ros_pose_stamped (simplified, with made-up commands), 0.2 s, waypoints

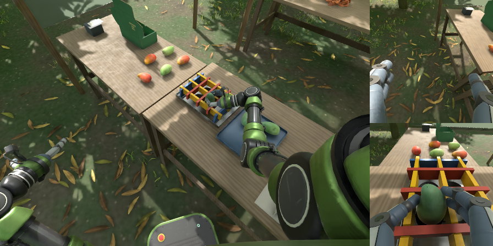R 702 -337 109, 80 38 -47, 49 -86 12, 37, tips 0 -27 144, 12 23 146, -12 30 146. L 471 384 298, 77 28 -57, 34 -94 0, 126, tips 0 75 145, 12 -74 147, -12 -74 147. Base. Head -16 57. Camera 101 -20 862, 53 -15 -84, -27 -96 0
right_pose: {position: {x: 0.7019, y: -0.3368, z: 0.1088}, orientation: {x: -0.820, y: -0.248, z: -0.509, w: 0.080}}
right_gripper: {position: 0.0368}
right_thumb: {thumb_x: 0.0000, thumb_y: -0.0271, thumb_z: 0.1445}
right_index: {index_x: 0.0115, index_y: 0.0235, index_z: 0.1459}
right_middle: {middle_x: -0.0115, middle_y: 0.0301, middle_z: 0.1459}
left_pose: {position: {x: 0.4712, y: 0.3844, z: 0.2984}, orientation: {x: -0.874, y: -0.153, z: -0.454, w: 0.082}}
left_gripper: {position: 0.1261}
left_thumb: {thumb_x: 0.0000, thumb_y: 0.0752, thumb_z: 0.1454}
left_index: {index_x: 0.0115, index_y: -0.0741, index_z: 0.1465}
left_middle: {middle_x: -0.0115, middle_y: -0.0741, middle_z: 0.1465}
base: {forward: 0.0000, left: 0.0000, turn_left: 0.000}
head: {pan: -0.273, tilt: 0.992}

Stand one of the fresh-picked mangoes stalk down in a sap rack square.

right_pose: {position: {x: 0.7023, y: -0.3372, z: 0.1035}, orientation: {x: -0.821, y: -0.248, z: -0.509, w: 0.079}}
right_gripper: {position: 0.0220}
right_thumb: {thumb_x: 0.0000, thumb_y: -0.0026, thumb_z: 0.1362}
right_index: {index_x: 0.0115, index_y: 0.0029, index_z: 0.1385}
right_middle: {middle_x: -0.0115, middle_y: 0.0087, middle_z: 0.1393}
left_pose: {position: {x: 0.4709, y: 0.3845, z: 0.2985}, orientation: {x: -0.874, y: -0.153, z: -0.454, w: 0.081}}
base: {forward: 0.0000, left: 0.0001, turn_left: 0.000}
